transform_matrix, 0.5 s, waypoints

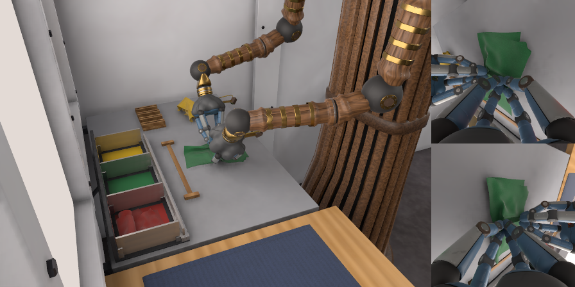R 434 -247 34, 12 61 -79, 80 41 44, 1, tips 0 -9 180, 10 0 184, 2 12 184, -11 6 181. L 456 -163 34, -11 -61 -79, -59 68 -44, 1, tips 0 12 180, 10 2 180, 0 -9 181, -13 -4 178. Base. Camera 992 817 794, -39 -74 -54, -88 48 -2
right matrix: -0.586 0.802 0.117 0.434 0.681 0.408 0.608 -0.247 0.440 0.436 -0.785 0.034; gripper: 0.001; thumb: 0.000 -0.009 0.180; index: 0.010 0.000 0.184; middle: 0.002 0.012 0.184; ring: -0.011 0.006 0.181
left matrix: -0.802 -0.587 -0.114 0.456 -0.411 0.679 -0.608 -0.163 0.434 -0.441 -0.786 0.034; gripper: 0.001; thumb: 0.000 0.012 0.180; index: 0.010 0.002 0.180; middle: 0.000 -0.009 0.181; ring: -0.013 -0.004 0.178
base: 0.000 0.000 0.000

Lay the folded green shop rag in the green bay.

right matrix: -0.549 0.822 0.150 0.442 0.753 0.408 0.516 -0.241 0.364 0.396 -0.843 0.092; gripper: 0.000; thumb: 0.000 0.007 0.171; index: -0.017 0.000 0.168; middle: 0.000 -0.016 0.168; ring: 0.013 0.000 0.167
left matrix: -0.838 -0.533 -0.114 0.462 -0.408 0.752 -0.518 -0.160 0.362 -0.388 -0.848 0.092; gripper: 0.000; thumb: 0.000 -0.002 0.172; index: -0.012 0.000 0.167; middle: 0.000 0.014 0.167; ring: 0.004 0.000 0.168
